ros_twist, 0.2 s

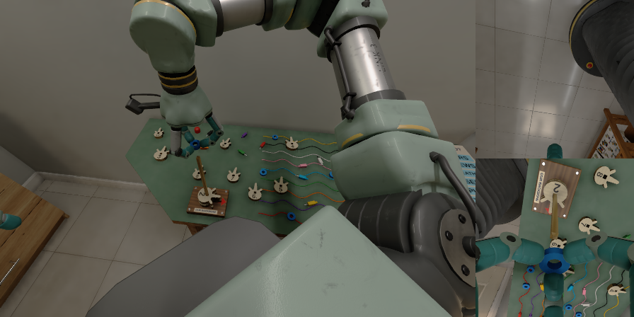R 391 -133 276, 0 0 -100, 54 -84 0, 20, tips 0 -19 132, 15 8 132, -16 8 132. L 347 241 340, 0 0 -100, 0 -100 0, 142, tips 0 82 147, 71 -41 147, -71 -41 147. Base. Head -34 50. Camera 89 -43 597, 53 -36 -77, -56 -83 0

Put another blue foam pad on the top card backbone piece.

right_twist: {linear: {x: -0.002, y: -0.002, z: -0.075}, angular: {x: 0.00, y: 0.00, z: 0.00}}
right_gripper: {position: 0.005}
right_thumb: {thumb_x: 0.000, thumb_y: 0.000, thumb_z: 0.000}
right_index: {index_x: 0.000, index_y: 0.000, index_z: 0.000}
right_middle: {middle_x: 0.000, middle_y: 0.000, middle_z: 0.000}
left_twist: {linear: {x: 0.000, y: 0.000, z: 0.000}, angular: {x: 0.00, y: 0.00, z: 0.00}}
left_gripper: {position: 0.142}
left_thumb: {thumb_x: 0.000, thumb_y: 0.000, thumb_z: 0.000}
left_index: {index_x: 0.000, index_y: 0.000, index_z: 0.000}
left_middle: {middle_x: 0.000, middle_y: 0.000, middle_z: 0.000}
cmd_vel: {linear: {x: 0.000, y: 0.000}, angular: {z: 0.00}}
head: {pan: 0.00, tilt: 0.00}
